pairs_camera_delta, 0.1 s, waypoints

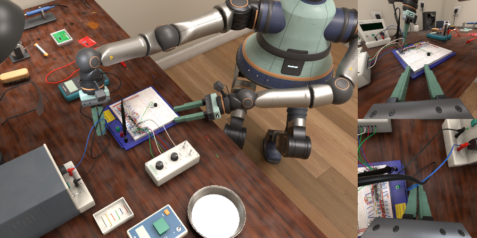R -242 37 979, 3 88 48, -92 21 -32, 4. L -4 -16 1049, -96 21 16, -6 -77 63, 36. Camera 817, 2 -64 -77

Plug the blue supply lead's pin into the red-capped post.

R: position x=-2 y=-4 z=-2 rotation rx=-3.1 ry=+1.5 rz=-1.9 grip=+3 | L: position x=+2 y=+10 z=+10 rotation rx=+0.2 ry=+1.8 rz=-1.6
